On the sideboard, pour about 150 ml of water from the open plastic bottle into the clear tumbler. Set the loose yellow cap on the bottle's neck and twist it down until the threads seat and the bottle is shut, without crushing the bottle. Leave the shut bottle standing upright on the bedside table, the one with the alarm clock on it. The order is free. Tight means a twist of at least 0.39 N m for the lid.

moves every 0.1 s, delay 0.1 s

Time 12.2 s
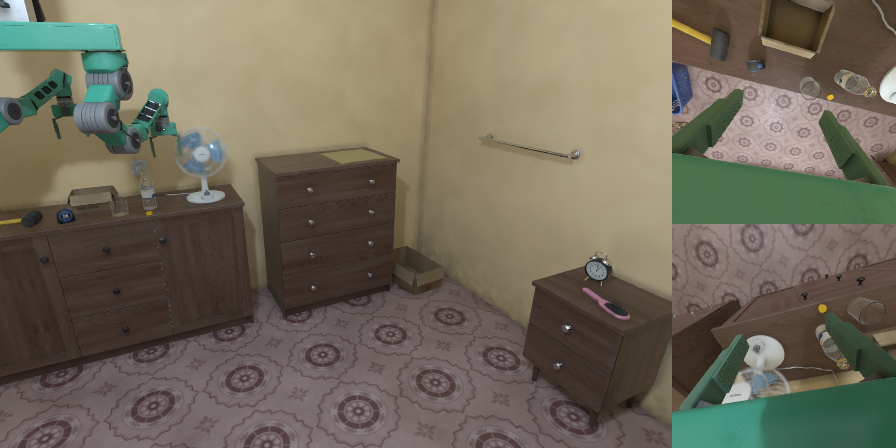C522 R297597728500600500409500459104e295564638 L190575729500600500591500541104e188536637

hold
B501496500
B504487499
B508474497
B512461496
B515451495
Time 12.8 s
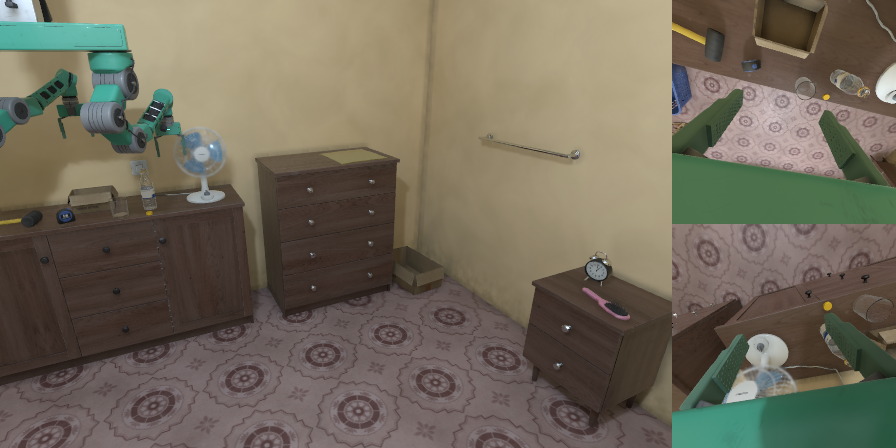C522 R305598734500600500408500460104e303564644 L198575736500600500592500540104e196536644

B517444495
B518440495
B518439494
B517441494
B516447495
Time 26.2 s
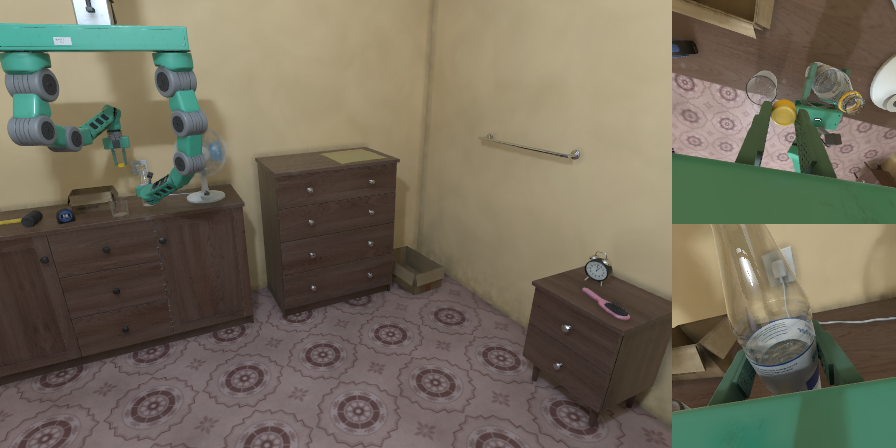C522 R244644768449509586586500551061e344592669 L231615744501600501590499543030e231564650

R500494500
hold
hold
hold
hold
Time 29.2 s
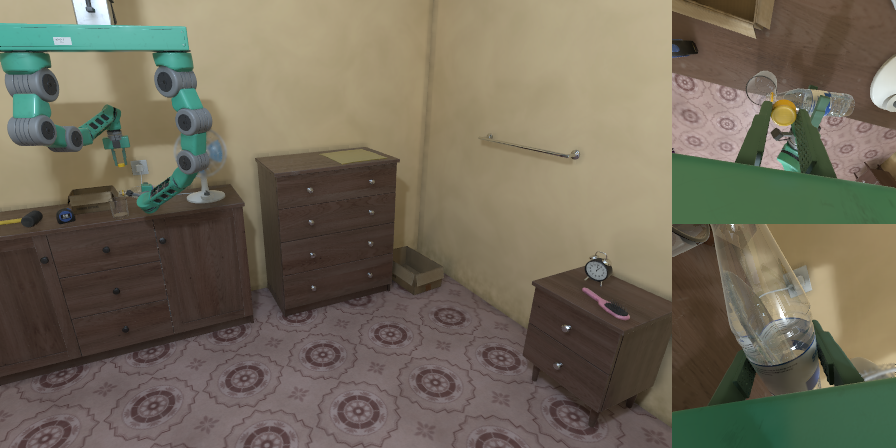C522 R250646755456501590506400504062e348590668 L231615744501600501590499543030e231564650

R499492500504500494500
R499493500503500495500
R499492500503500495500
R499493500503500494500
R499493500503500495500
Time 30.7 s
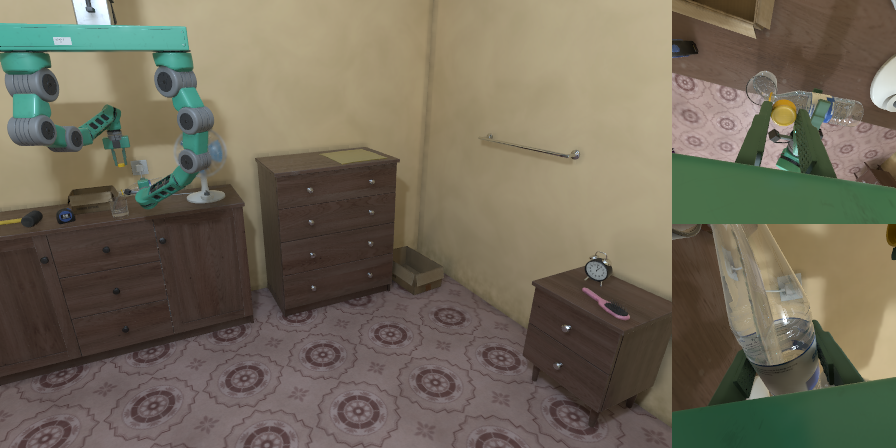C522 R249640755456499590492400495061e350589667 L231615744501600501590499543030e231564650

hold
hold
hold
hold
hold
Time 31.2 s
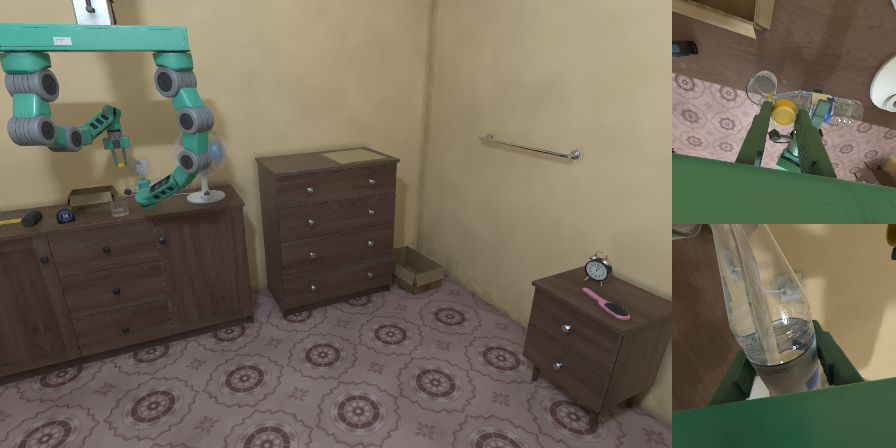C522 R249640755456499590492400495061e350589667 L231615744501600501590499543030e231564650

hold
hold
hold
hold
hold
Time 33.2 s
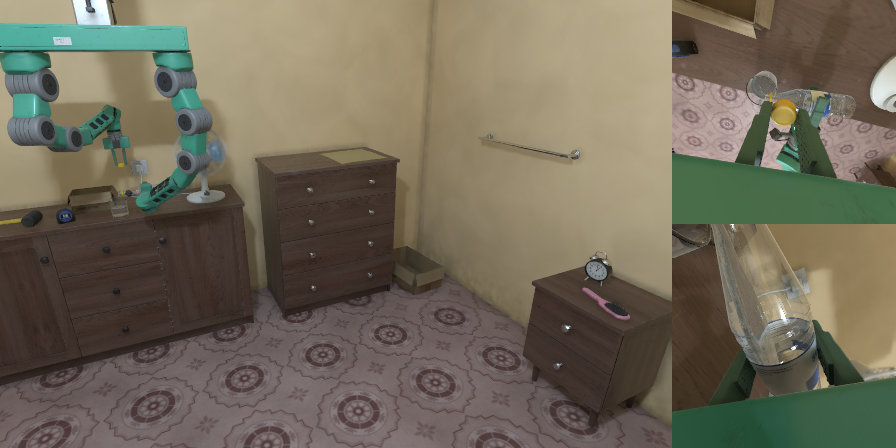C522 R249647755456500590512401507061e347591668 L231615744500600501590499543030e231564650

R497508498489500517500
R496500497489500517500
R494494497490500517500
R494492497490500517500
R495493498490500518500
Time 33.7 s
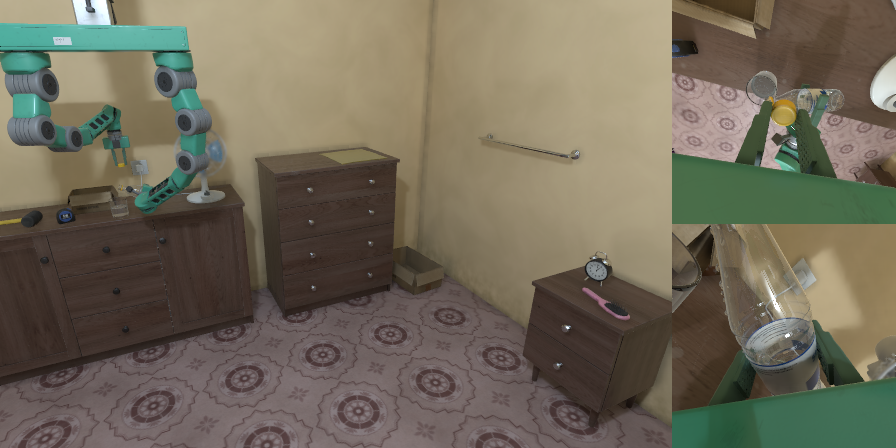C522 R247648754455504589541412525061e347591668 L231615744501600501590499543030e231564650

R497494499490500518500
R499495500490500517500
R501496501490500517500
R502496502490500518500
R501497503490500518500
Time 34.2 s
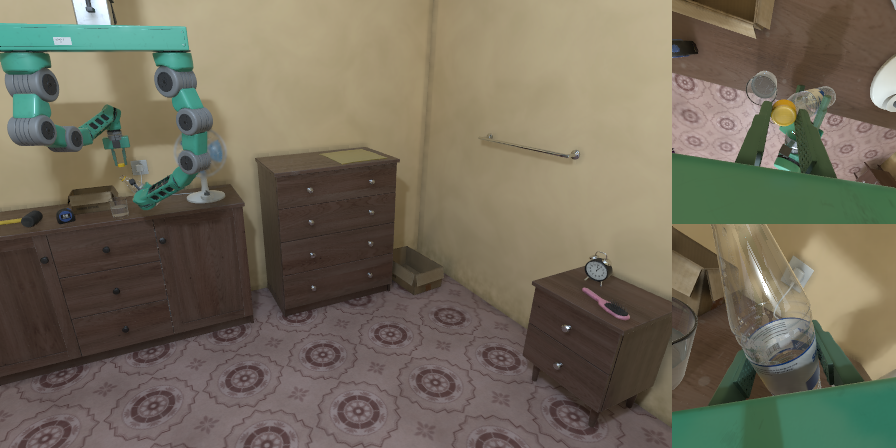C522 R247645754454507588565434539061e350590667 L231615744501600501590499543030e231564650

R501497503490500518500
R501496502490500517500
R502496502490500517500
R502496502490500518500
R501497502490500518500 L501499501e500496501
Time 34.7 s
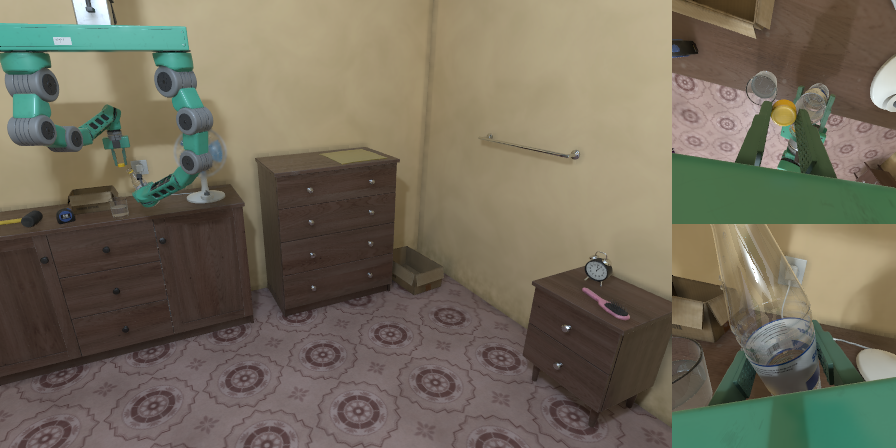C522 R247644755451508587580465548061e352590666 L231615744501600501590499543030e231564650

R501496502490500518500 L509497502500502500500e502495502
R501497502490500517500 L520493503500505501500
R502503503491500515500 L534489505499509501500
R502509503492500512500 L544486508500511500500
R502517503495500507500 L545497509500513499500
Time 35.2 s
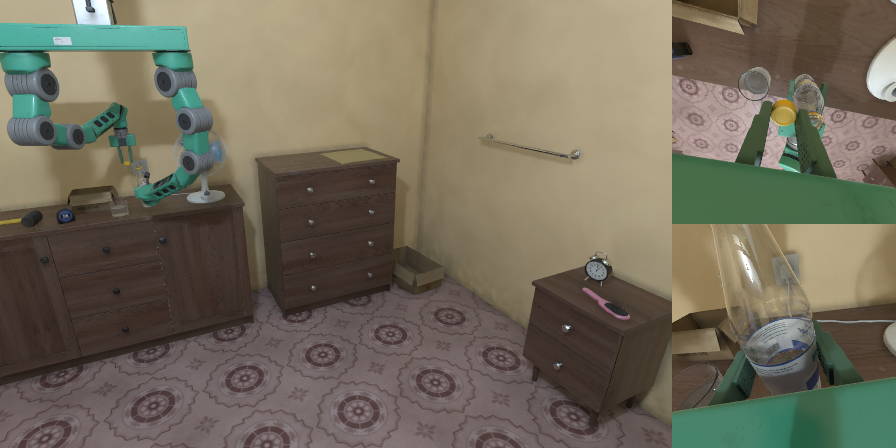C522 R248644756449509586586497551061e353590665 L242611746500600500594500533030e234561653

R501520502498500503500 L539511506500513499500
R501519500 L524521503500509500500
R500512500 L510520502501505499500
L502514501
R500502500 L500505500500501500500
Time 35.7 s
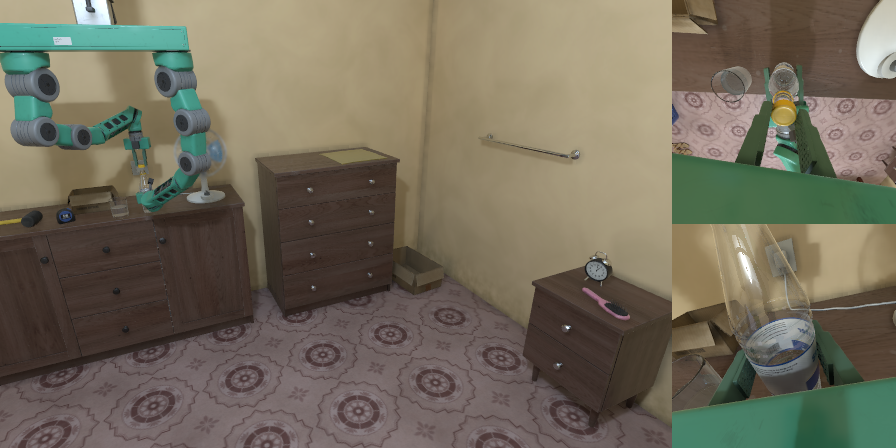C522 R248651756449509585586500551061e349592666 L253618748501600500598499520030e236563655

L500501500
hold
hold
hold
hold
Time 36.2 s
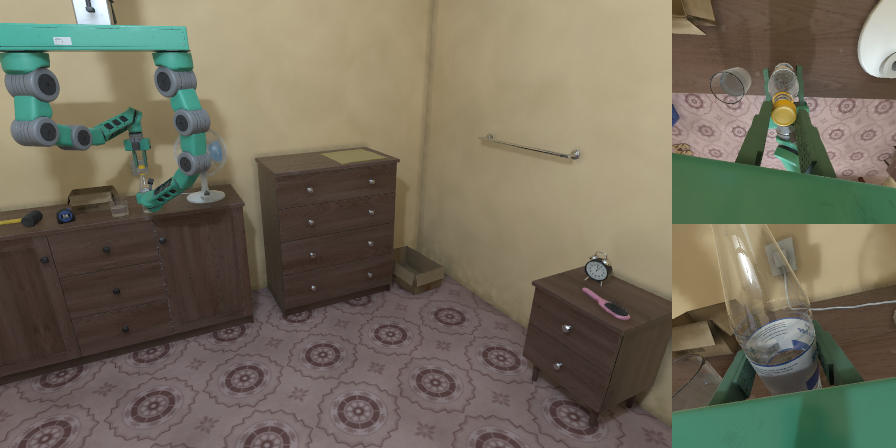C522 R248651756449509585586500551061e349591666 L253618748500600500598500520030e237563656

hold
hold
L500501500500500500490
L500503499
L500505499
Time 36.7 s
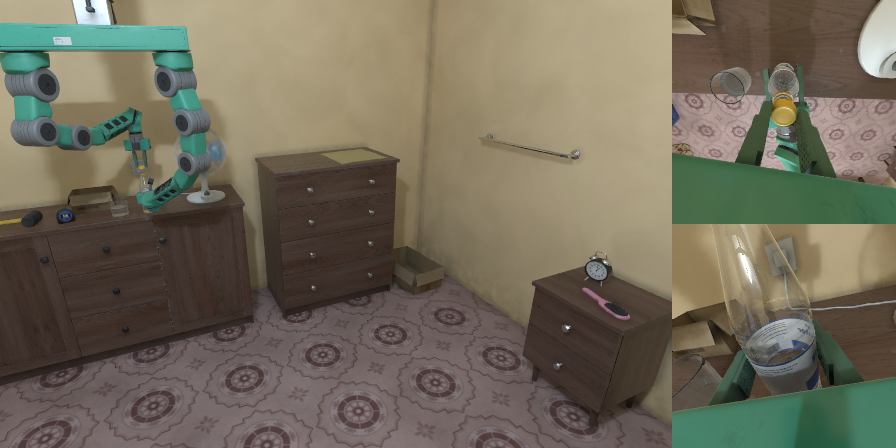C522 R248651757449509585586500551061e349591666 L253619748500600500598500520030e237564656

L500506499
L500506499
L500506499e499500498
L500506499e499500498
L500506500e500500499
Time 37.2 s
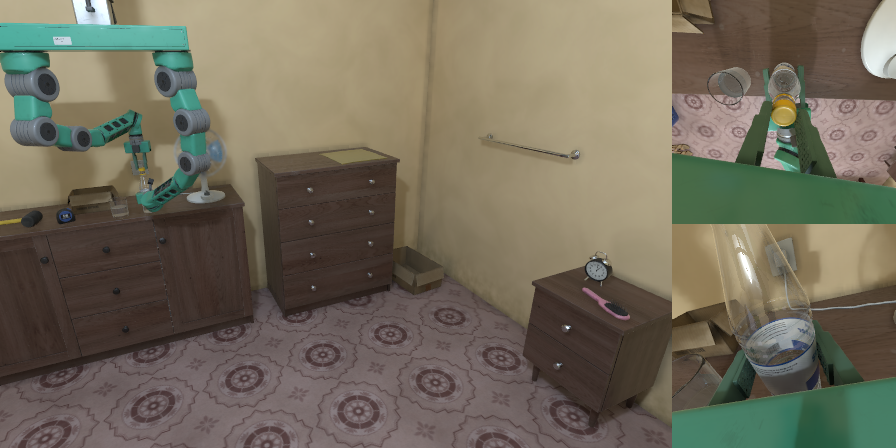C522 R248651756449509585586500551061e349591666 L253622748500600500598500520030e236564655

L500506501e500502499
L500506500e500502499
L500504500e500502499
Le500501499
L500502500500500500500
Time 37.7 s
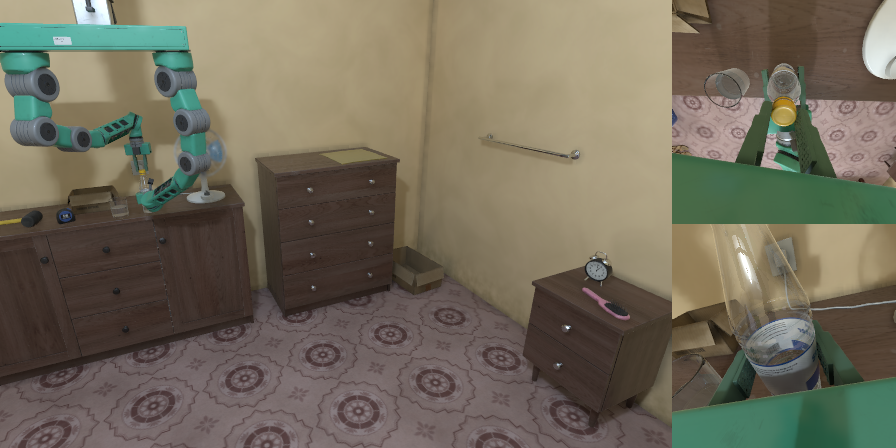C522 R248651757449509585586500551061e349591666 L253624748500600500598500520030e236565655

hold
hold
R500500500500500500500 L500500499
hold
hold
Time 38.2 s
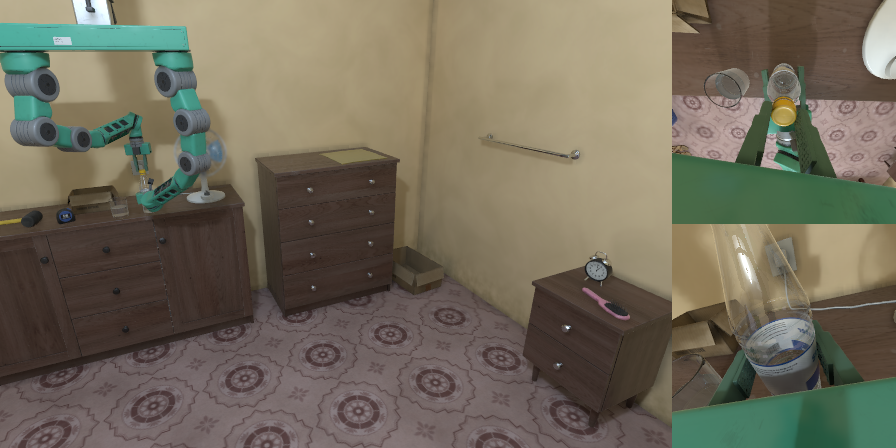C522 R248651756449509585586500551061e349592666 L253624748500600501598500520030e236565655

hold
hold
hold
L499500500500523500500
L499500500500546500500
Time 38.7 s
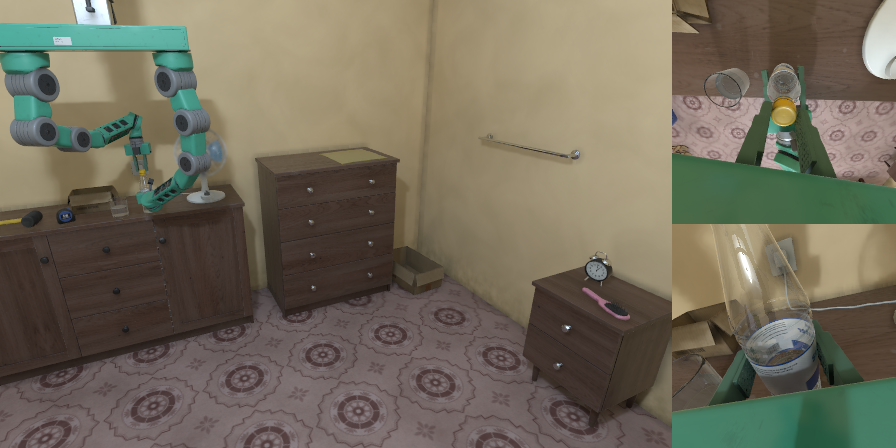C522 R248651756449509585586500551061e349591666 L253624748500600501599500511030e236565655

L499500500500560500500
L500500500500560501500
Re500501500 L500500500500561501500e500490500
L500500500500561501500
L500500500500561501500
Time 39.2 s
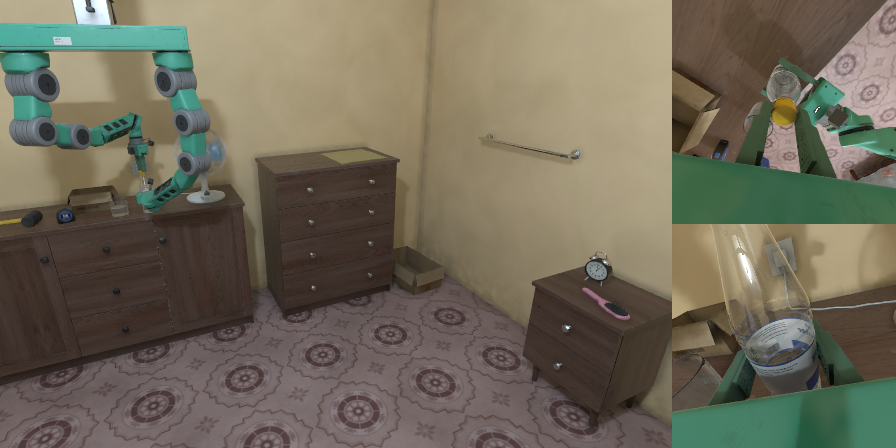C522 R248651757449509585586500551061e349592666 L253624748501600500560500420030e236561655

L500500501501560501500
L500500501501560501500
L500500500501560501500
L500500500501561501500
L500500500501561501500e500500499
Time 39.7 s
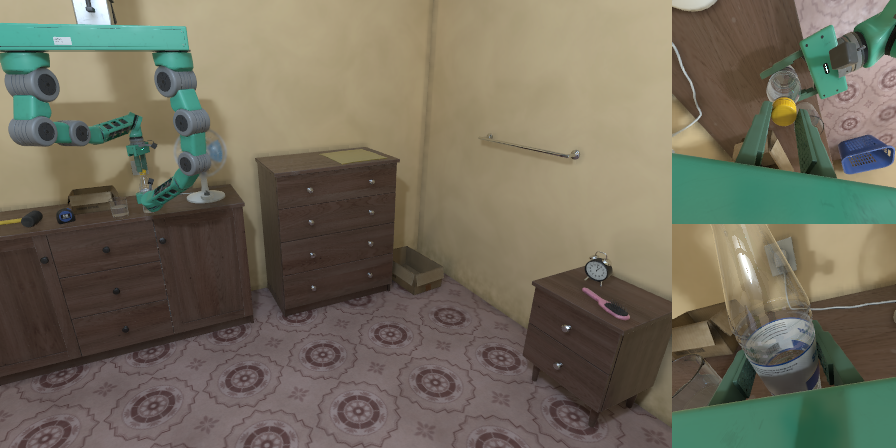C522 R248651757449509585586500551061e349592666 L254624748500600500461500408030e236559655

L500500501501561501500
L500500500501560500500
Re500499500 L500500500501561500500e500503499
L500500500501561500500
L500500500501560500500
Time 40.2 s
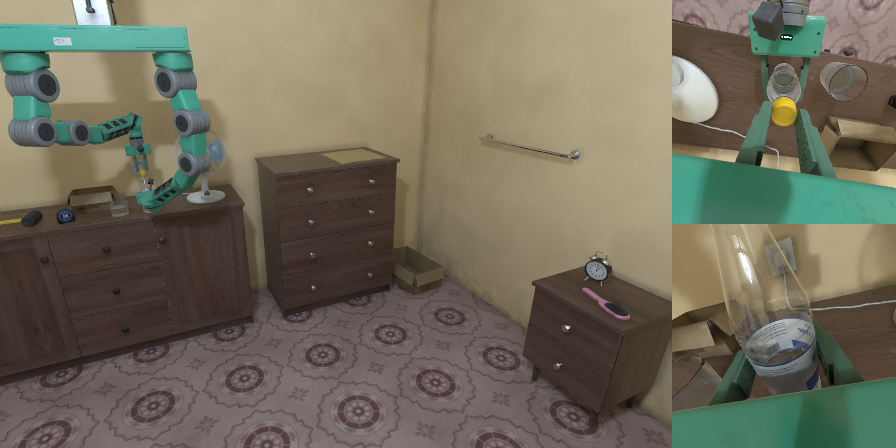C522 R248651757449509585586501551061e349592666 L253624748500600500401500487030e236559654

Re500499500 L500500500501558500500e500502499
L500500500501546500500
L501500500501533500500
L501500500501523500500
L500500500500521500500
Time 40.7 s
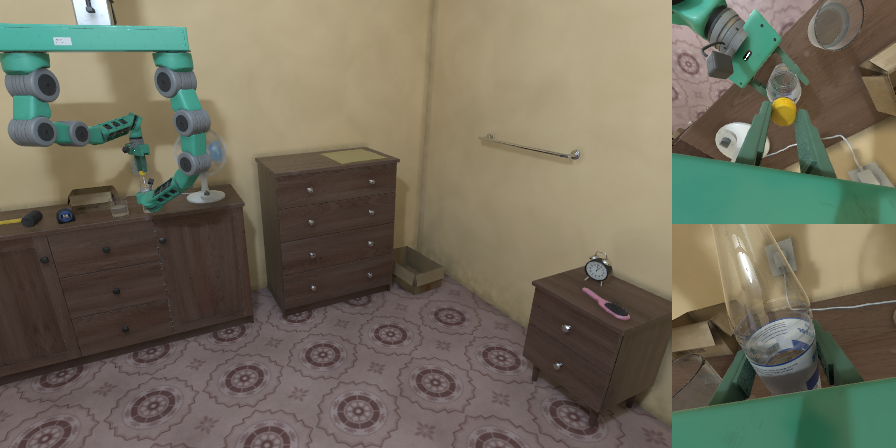C522 R248651757449509585586501551061e349592666 L253624747500600501417500556030e236559654

L500500500500521500500
L500500500500521500500
Re500499500 L500500500500521500500e500505499
L500500500500522500500
L500500500500522500500
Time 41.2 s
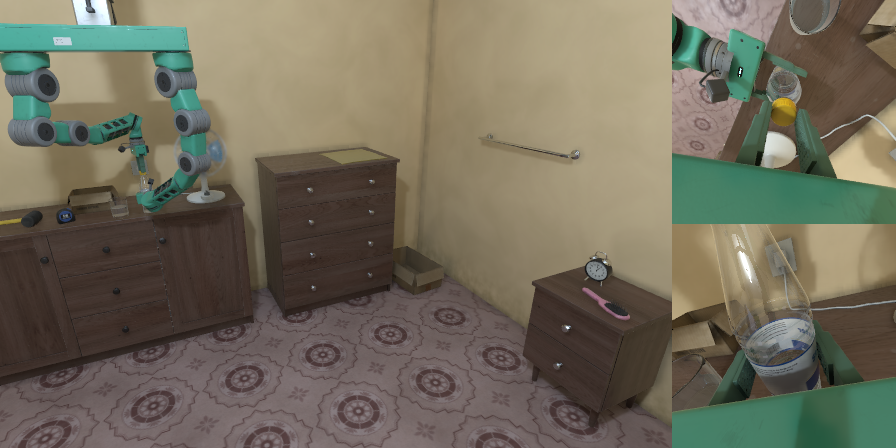C522 R248651757449509586586501551061e349592666 L253624748500600500443500582030e236560654

L500500500500521500500
L500500500500522500500
L500500500500522500500
L500500500500517500500
R500500500500500500500 L500500500500494500500
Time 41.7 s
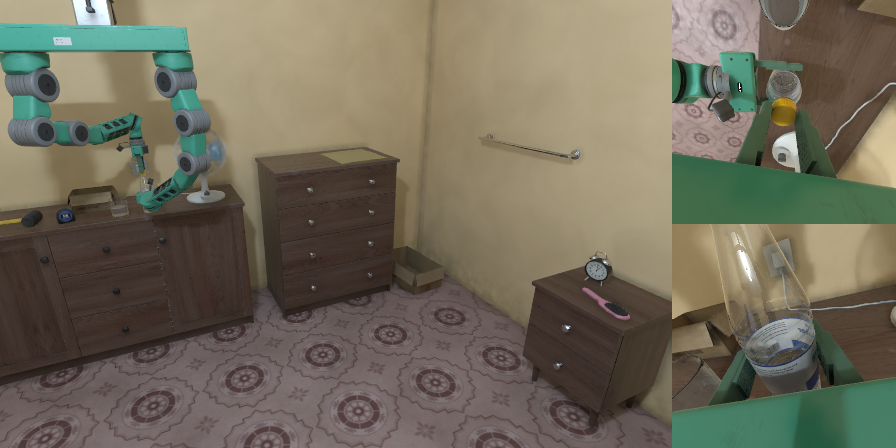C522 R248651757451509586587500550061e349592667 L253624748500600501472499596030e236559654

hold
L500500500500493500500
hold
hold
L500500500500498500518
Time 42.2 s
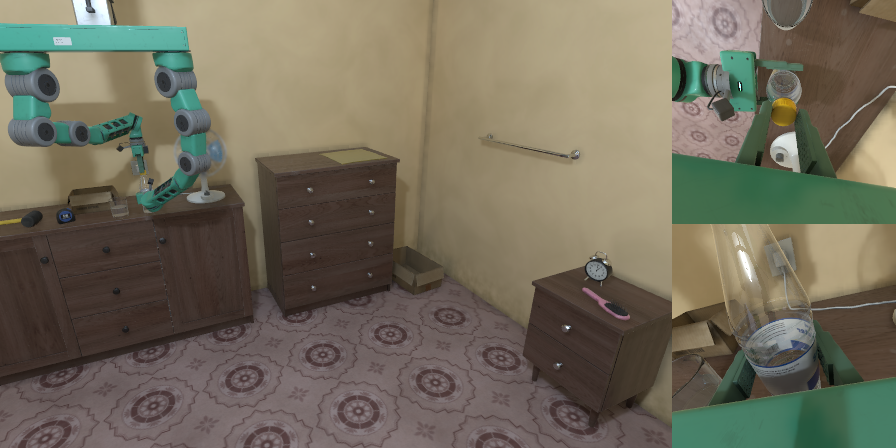C522 R248651757449509586586500551061e349592666 L253624748500600500465500594030e236559654

hold
hold
hold
hold
hold
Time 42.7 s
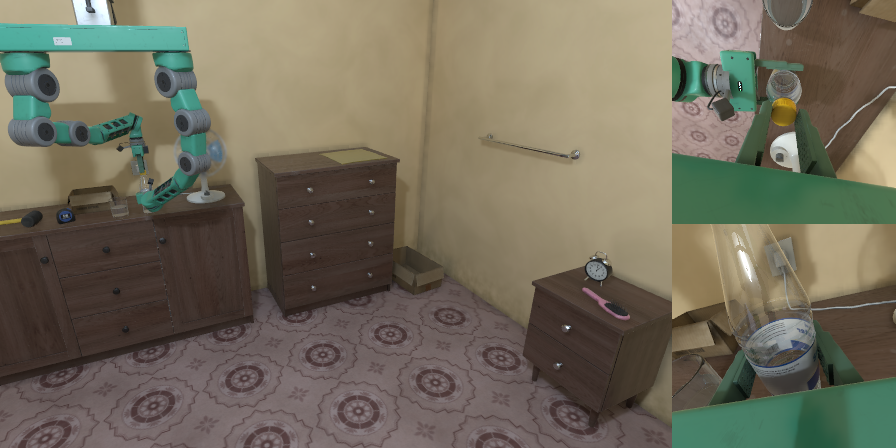C522 R248651757449509586586500551061e349592666 L253624748500600500465500594030e236559654

hold
hold
hold
hold
hold
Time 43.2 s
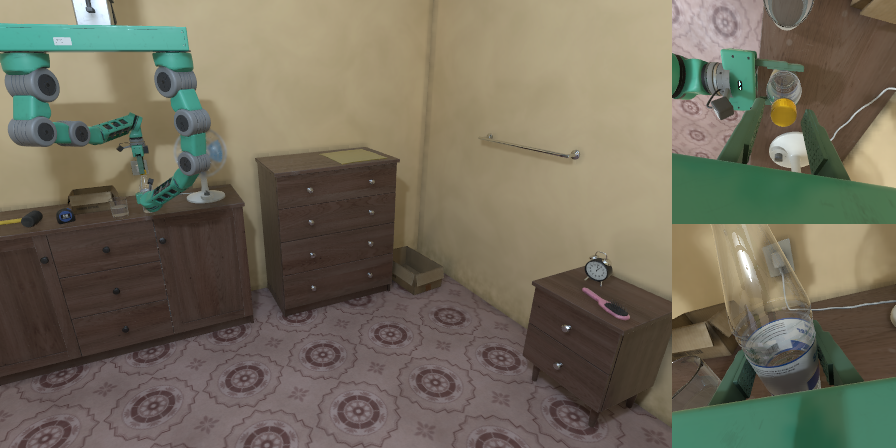C522 R248651757450509586587500550061e349592667 L253624748500600500464500593048e236559654

hold
L499493500500500500509
L499476500e500498500
Re501501499 L494462496500500500516e498502496
Re501500500 L483461484e494508485
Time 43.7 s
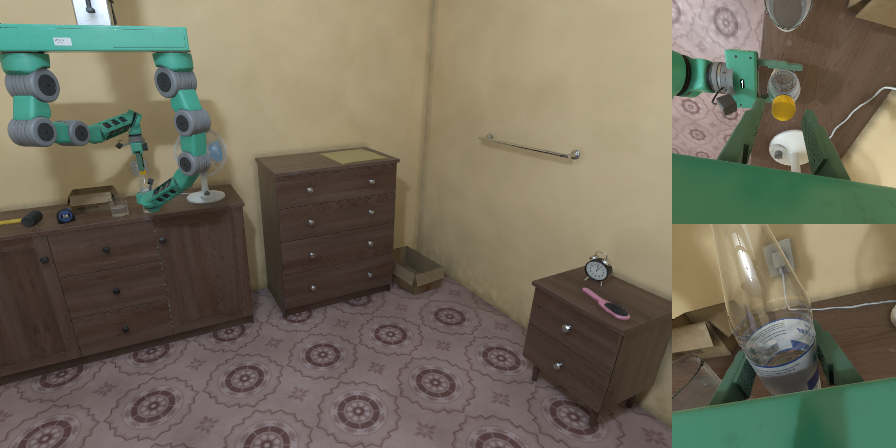C522 R248651757450509586587500550061e349592666 L253617747500600501463499593050e236559654

Re500498500 L469471471500500500518e490514473
L459486460e488515462
Re500500500 L454497456499500500506e489514458
Re500499500 L453501454e492513457
L452501454499500500504e495507457
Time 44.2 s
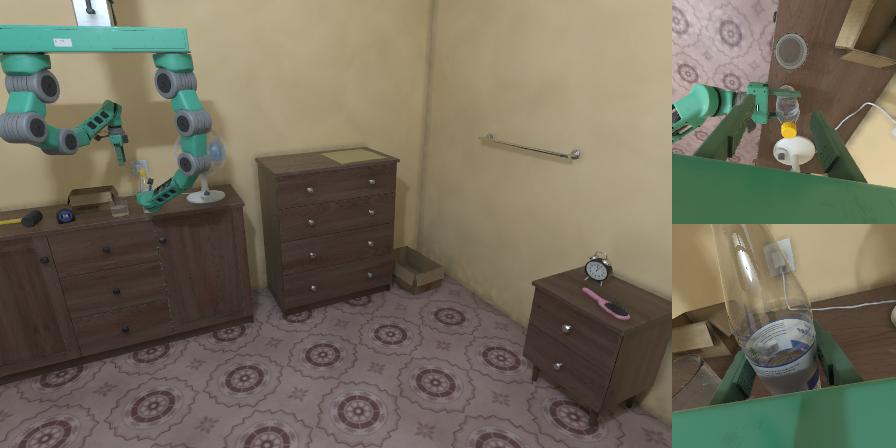C522 R248651757450509586587500550061e349592666 L234609729501600502464499593071e232566636

Re499498501 L452502453e499504457
Re499498501 L452502453499500501503e503504460
L452501454e508503464
R500495500e500499500 L453501455499500501503e511506470
R500484500 L453501455e515507475
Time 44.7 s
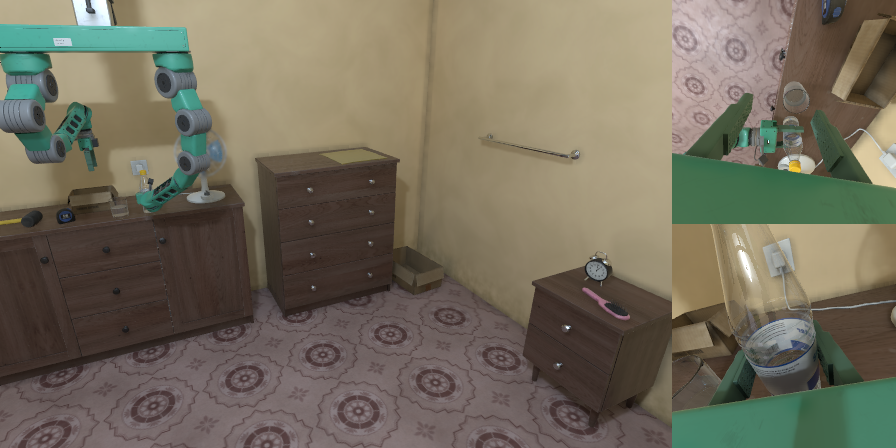C522 R248651757450509586587500550061e349591666 L211609706500600502463499593081e234569616

R500474500 L457501458e516506482
R500472500 L464502465e515501488
R500477500 L475502475e511501494
L487501487
R500495500e506507497 L495501496499500500503e502500499
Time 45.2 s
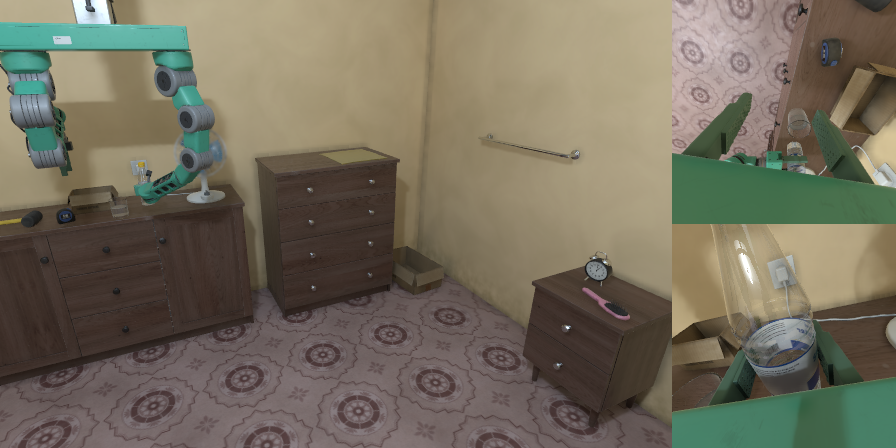C522 R248640757450509586587500550061e353588664 L196609691500600501464499593081e240570610

R500499500e504507498 Le499500501
Re502505499 Le499500501
L500499500
hold
hold
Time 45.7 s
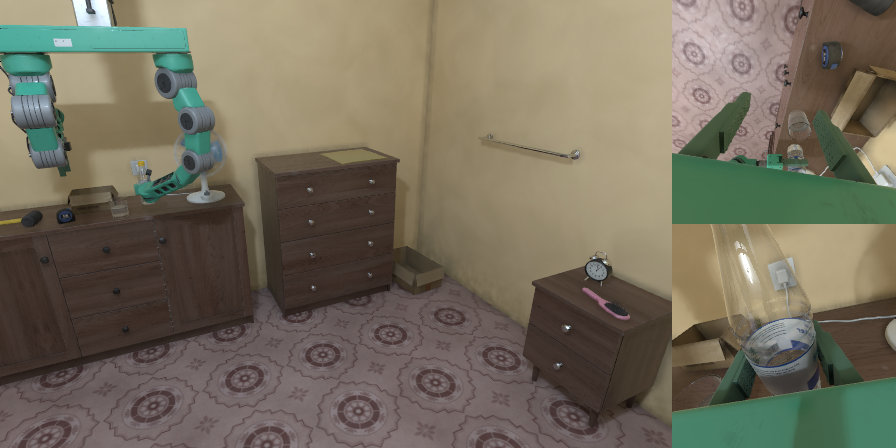C522 R248640757450509586587500550061e354589664 L196609691500600501464500593084e240570611

hold
hold
hold
R501500501
hold
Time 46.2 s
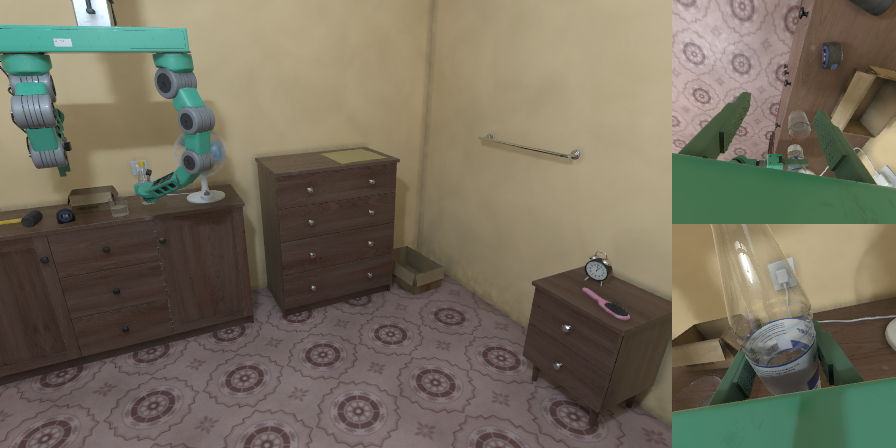C522 R248640757450509586587500550061e354589664 L196609691500600501464500593084e240570611

hold
R500500500
hold
hold
B498498500
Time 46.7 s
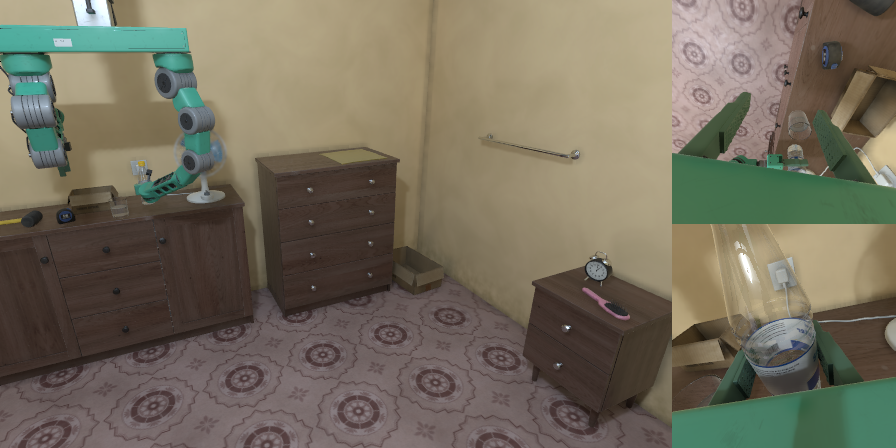C522 R249640757450509586587500550061e354590664 L196610691500600501464500593084e240570611

B494494500
B489488500
B484483500
B479478500
B474473500
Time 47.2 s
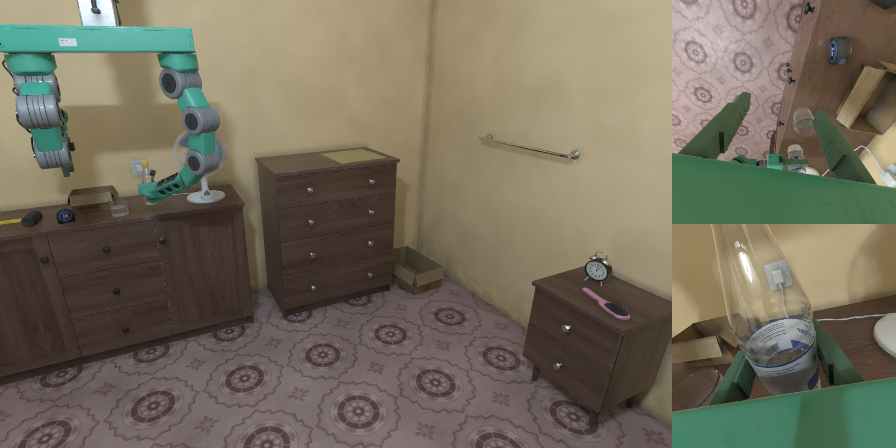C522 R257640754450509586587500550061e363590660 L204609687500600501463500593084e249570607

B469469500
B465465500
B462461500
B459457501
B456454501
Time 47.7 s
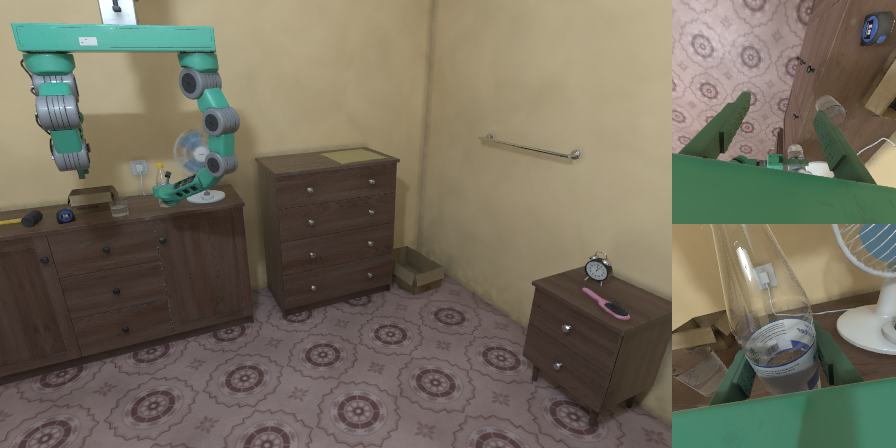C522 R282640743450509586587500550061e388590650 L229609677500600501463500593084e274570597

B453452500
B451450500
B450448500
L501500500 B450447500
B449446500
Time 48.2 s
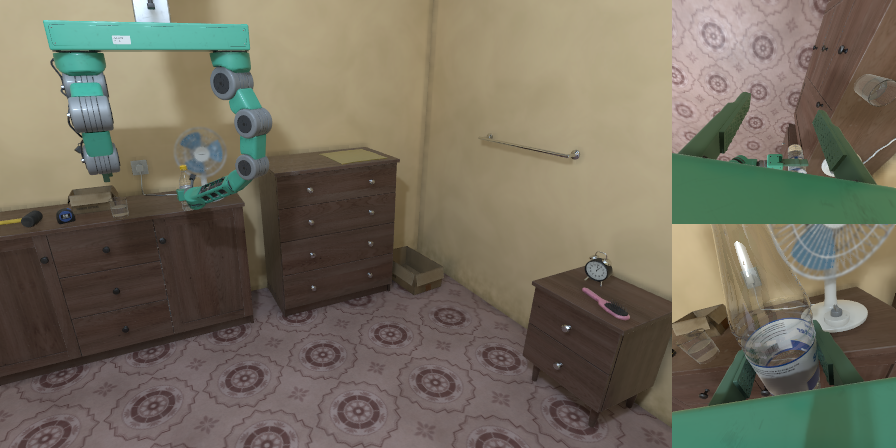C522 R316640729450509586587500550061e422590636 L264609663500600501463500593084e308570583

B448447501
B449448501
B450449500
B452451500
B454452500
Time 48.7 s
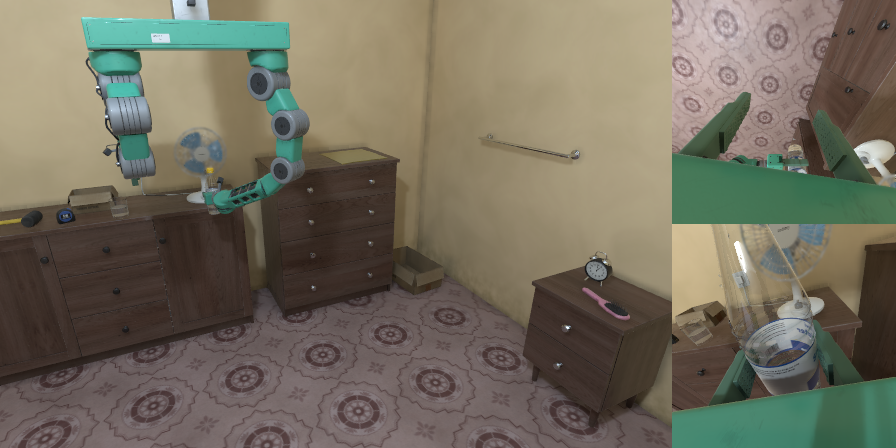C522 R352640715450509586587500550061e458590622 L299609649500600501463500593084e344570568

B457455500
B460458500
B463462500
B467466501
B471471501
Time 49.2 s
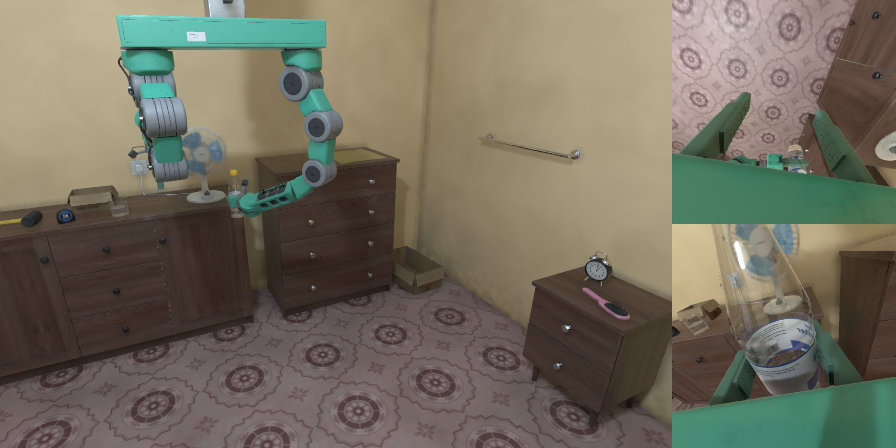C522 R380640704450509586586500550061e486590611 L327610637500600501463500593084e372570557

B476475500
B481480500
B486485500
B491490500
B496495500
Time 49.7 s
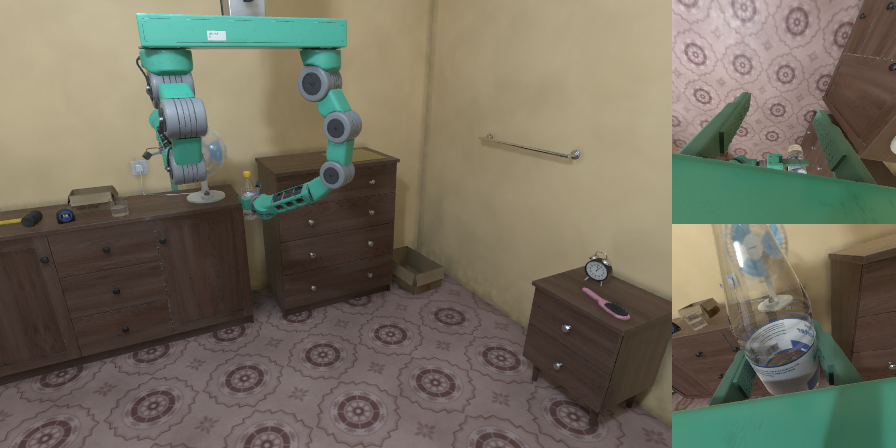C522 R393640698450509586586500550061e498590606 L340610632500600501463500593084e385570552

B500497498
B503495494
B506490489
B509485484
B512480480
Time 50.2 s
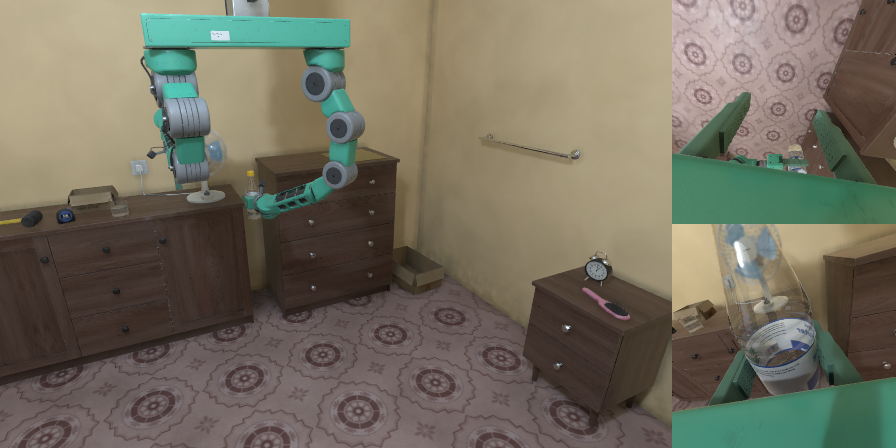C522 R398640703452509588588500548061e502590608 L344609638500600501466500594084e387570557

B514475475
B517471470
B519467465
B522463461
B524458457
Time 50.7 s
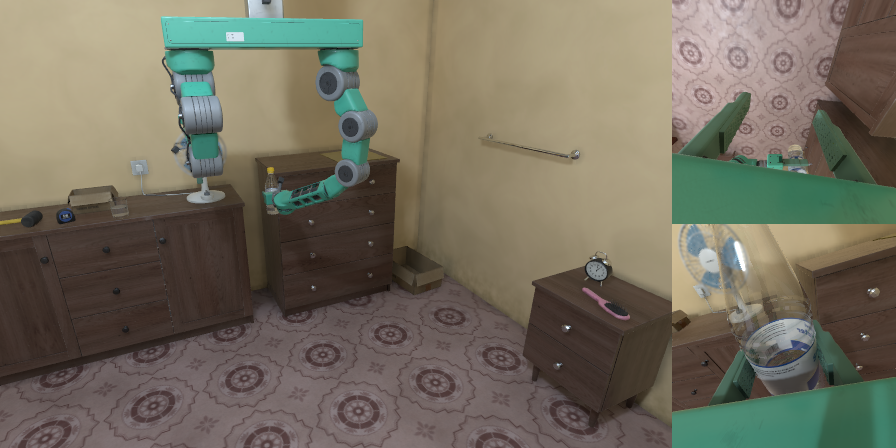C522 R423640720463509592593500537061e515590614 L361609662500600500477500597084e395570577

B526455454
B527451450
B529449447
B530445443
B532442440
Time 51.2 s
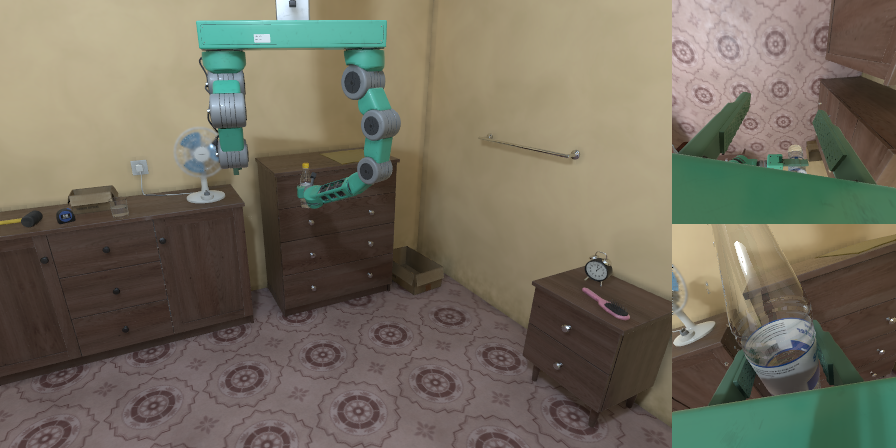C522 R467640742481509598598500519061e537590620 L396609697500600500495500600084e412570606

B533440438
B534439437
B535436434
B535435433
B536434432
